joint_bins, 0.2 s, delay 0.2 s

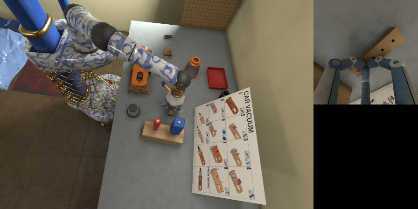R joints 55 65 46 62 -45 68 -25, 564 -334 805, 1 -1 -100, 97 23 0, 8, tips 0 -11 132, 11 6 132, -11 6 132. Torso joints 471. Base. Camera 433 -708 1582, 6 44 -90, 100 4 8

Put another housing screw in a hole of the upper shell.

128 128 128 128 128 128 128 0 128 130 127 128 128 127 131 127 126 128 128 128 128
